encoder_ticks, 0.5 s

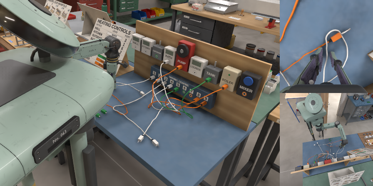R joints -63 108 89 88 -108 -92 -141, 750 167 877, 0 0 -100, 90 44 0, 22. Torso joints 572. Base. Camera -258 -466 1558, 78 35 -52, 44 -90 5
1328,3281,3063,3052,818,1006,441,22,572,0,0,2048

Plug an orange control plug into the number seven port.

1327,3281,3063,3053,818,1006,442,0,572,0,0,2048
